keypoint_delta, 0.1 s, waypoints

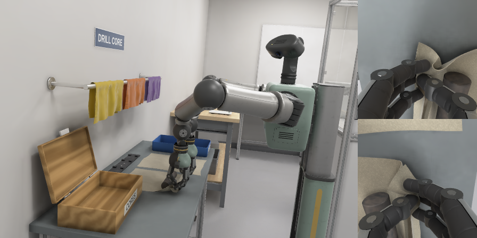R 69 502 1407, 0 100 0, 98 0 -20, 0, tips 0 -8 145, 23 -8 142, 0 8 148, -23 -2 144. L 34 503 1256, 1 100 0, -98 1 22, 0, tips 0 9 145, 23 7 142, 0 -7 148, -23 4 145. Base. Camera 534, 1 17 98, 100 -7 0

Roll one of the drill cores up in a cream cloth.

R488485505499500499508499498t500520489i500500500m500484493r500495497 L490484501500501500500501500t500481490i500501499m500516494r500506497 B499501500
